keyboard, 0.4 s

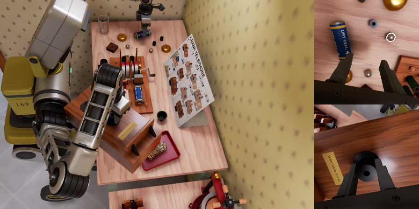R -68 790 475, 0 100 1, -80 -1 60, 32. L 32 1001 1147, 0 100 -1, 10 -1 -100, 51. Base. Camera 1844, 8 83 56, 99 -10 0

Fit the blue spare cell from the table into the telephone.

R> x31 L> a15 f26 w54 q17
